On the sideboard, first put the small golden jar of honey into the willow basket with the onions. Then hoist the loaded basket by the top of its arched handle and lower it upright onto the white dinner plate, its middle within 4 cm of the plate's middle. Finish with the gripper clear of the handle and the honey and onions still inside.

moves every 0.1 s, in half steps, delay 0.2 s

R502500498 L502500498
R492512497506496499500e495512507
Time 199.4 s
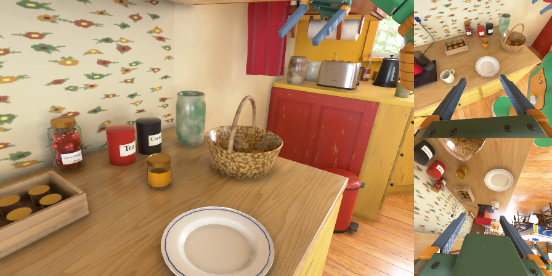C521 R553500408436566459565517426080e620490402 L545499288460567563583497556080e579498219

R475532495514492500500e488526516
R457552494520488501500
R443568494526484500500
R436576493532482500500
R436576493534482499500
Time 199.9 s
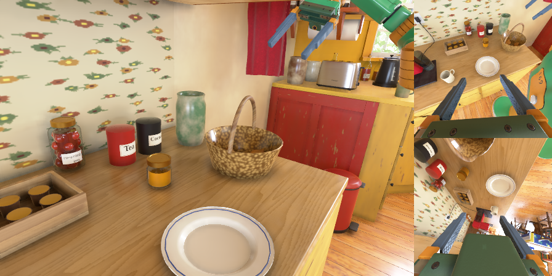C521 R546508407439570463570525433080e618494404 L545498288460567563583497556080e579498219

R441572494532484500500
R445570495532484500500
R445568495534482501500
R447564497534482501500
R449560499532482500500
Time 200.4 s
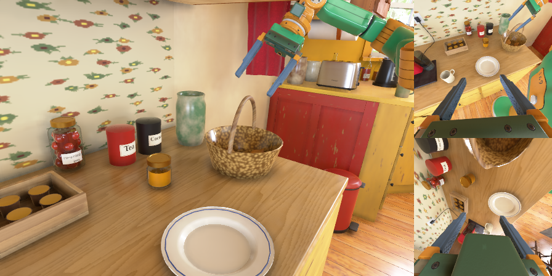C521 R529528406445580476580541456080e610497408 L545499288460567563583497556080e578498219

R451558499532482500500
R453558498534482501500
R456554500534482501500
R458550502533482502500
R458548502532482500500
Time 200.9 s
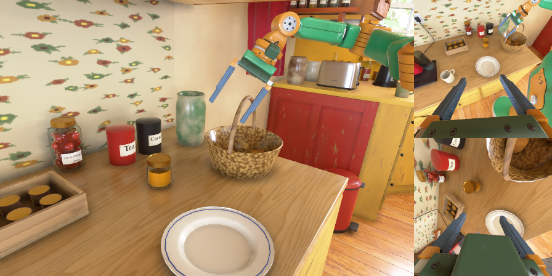C521 R514545405448585492585551486080e598499411 L545499288460567563583497556080e579498219

R460546501532482500500
R462542503533482502500
R466540505534482501500
R468538504534482499500
R468534504532482500500
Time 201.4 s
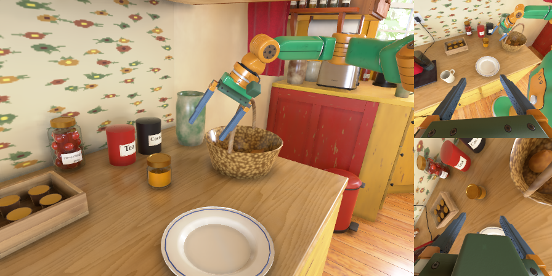C521 R502557406448585508585551516080e586504411 L545499288460567563583497556080e579498219

R471532506532482500500
R473530508534482501500
R475528507534482501500
R475526507532482500500
R477524507532482500500
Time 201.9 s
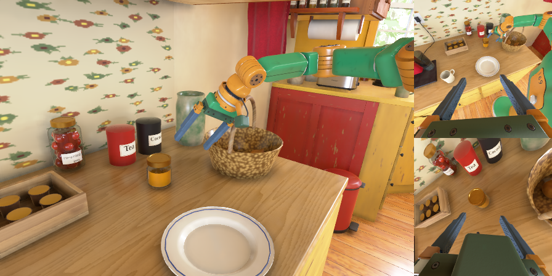C521 R493566407445580524579541545080e576511409 L545499288460567563583497556080e579498219

R479520507532482500500
R481518507532482500500
R483516508533482502500
R485514508533482502500
R485510506532482500500
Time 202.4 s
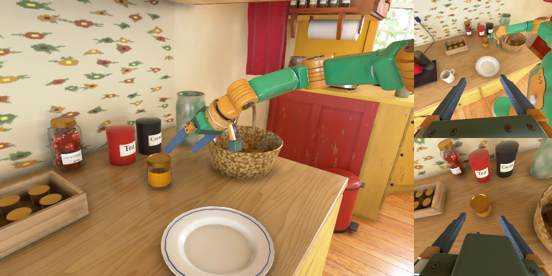C521 R486573408440571537570524568080e569517406 L545499288460567563583497556080e579498219

R487508508532482500500
R491506505526484500500
R494502503520488499500
R498500502512494500500
hold
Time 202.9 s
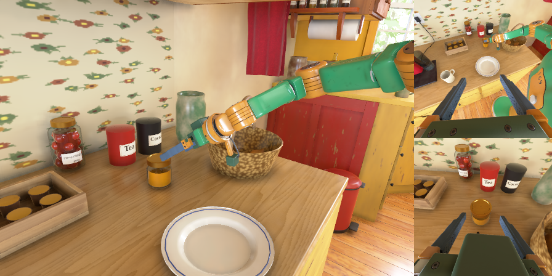C521 R482575410433559545558503582080e567521404 L545499288460567563583497556080e579498219

R502500500
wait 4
R504498499
hold
hold
R500500498
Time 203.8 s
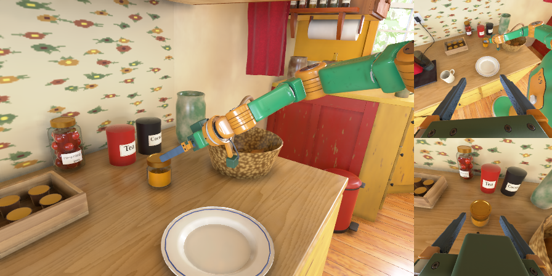C521 R482575411432557546556500583080e567522403 L545499288460567563583497556080e579498219

R486514504
R471528510
R464534515
R464534517
R466530519
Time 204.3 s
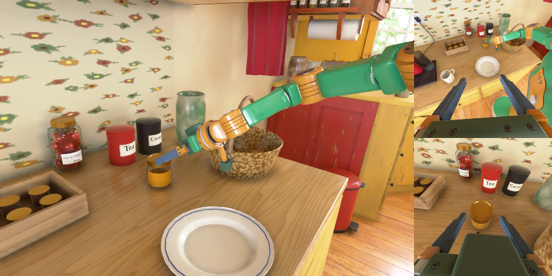C521 R478580412432558546556500583080e564524401 L545499287460567563583497556080e579498219

R470524518
R474520518
R480516515
R491508507
R498502500
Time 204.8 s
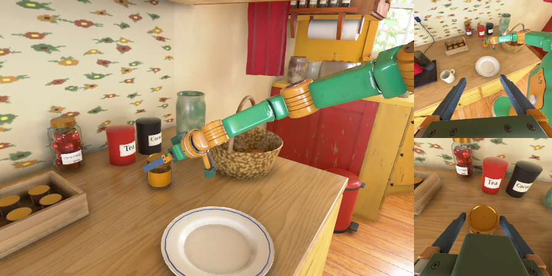C521 R469588418433558546556500583080e556530392 L545499288460567563583497556080e579498219

hold
R504498499500500502460
R504498499500500500460
R502498498500500500460
R502498498500500500490
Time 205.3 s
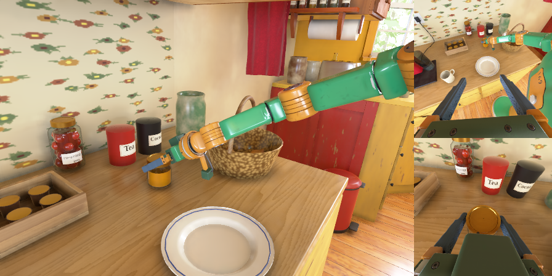C521 R468589418432557546556500583070e555531389 L545499287460567563583497556080e579498219

R502498498500500500490
R502498498500500500490
hold
hold
hold
R504498499
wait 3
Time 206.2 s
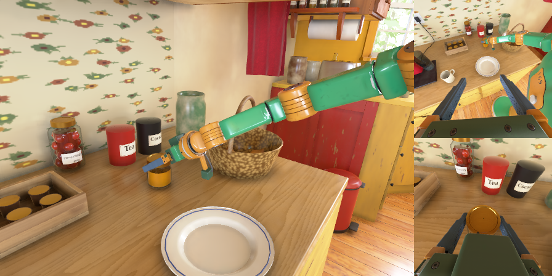C521 R468589418432557546556500583070e555531389 L545499288460567563583497556080e579498219

hold
hold
hold
R504496497
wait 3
R506472497
R508444497
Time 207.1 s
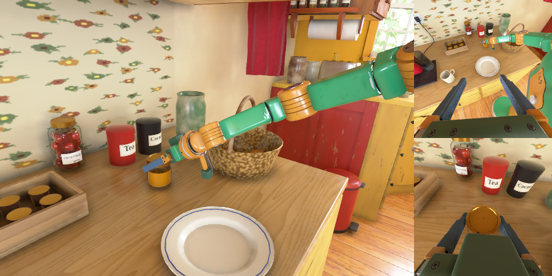C521 R468589418432558546556500583070e555531389 L545499288460567563583497556080e579498219

R517420492500500500500
R530404486498502498500e529448549
R542398482e528446545
R550404481500502500500
R554410483500502500500
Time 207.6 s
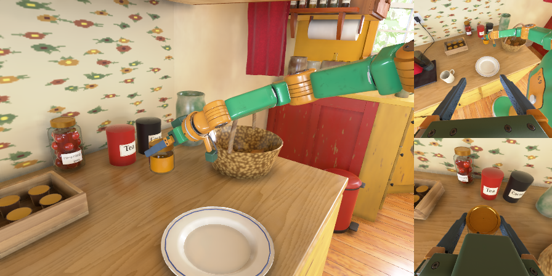C521 R471573417434559546557500582070e560523399 L545499288460567563583496556080e579498219

R558414484500502498500
R565418485
R571420488500502500500
R578426493498502498500
R584432497498502498500
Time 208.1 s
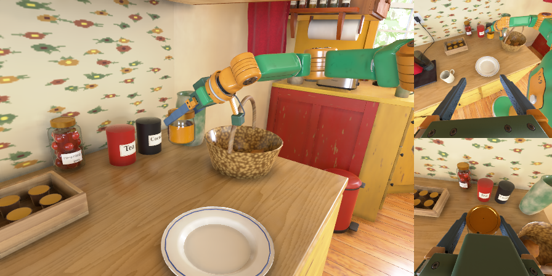C521 R486550413435561546558500582070e572511408 L545499288460567563583496556080e579498219

R589444504
R594456511500504498500
R599472519e595476499
R601488527498504498500e607482487
R598506535498504498500e618486474
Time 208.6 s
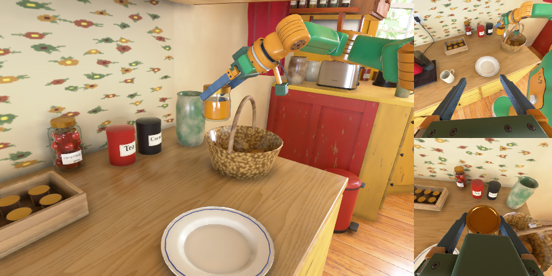C521 R509533413437562546559500581070e591502412 L545499288460567563583496556080e579498219

R593524542497504496500e612494463
R585540547
R577550550497504496500
R565558550
R555562549497504496500
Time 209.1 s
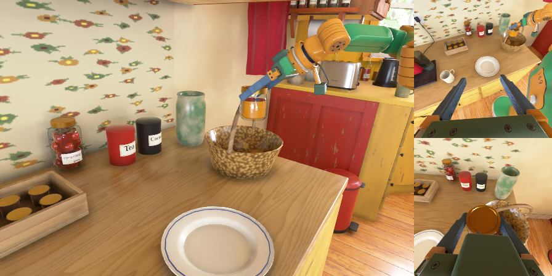C521 R533537424439564546561501580070e621500403 L545498288460567563583496556080e579498219

R537554537497504496500
R521540523499504496500
R509520509
R504502499
R503496495500500498500
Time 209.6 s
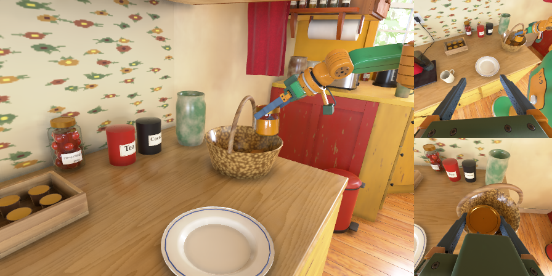C521 R545553436442566547563500578070e630503397 L545498288460567563583497556080e579498219

hold
hold
hold
hold
R500496498
hold
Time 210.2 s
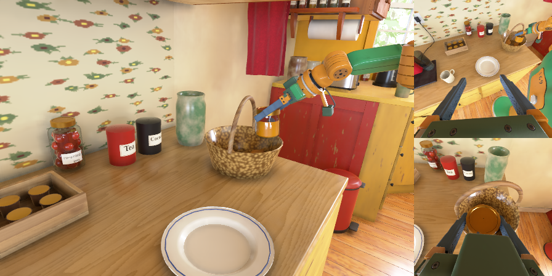C521 R545554436443567547563500578070e629503398 L545499288460567563583497556080e579498219

hold
hold
R494520501503500504500
R485542506503500506500
R475550509503500506500
R469550510505500503500
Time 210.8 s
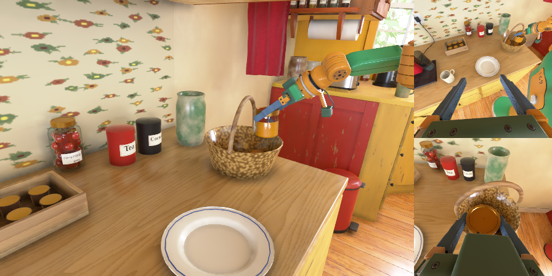C521 R544555436442566547563500578070e629505398 L545499288460567563583497556080e579498219

R469548510
R475546509
R485546508
R493544509
R499542510
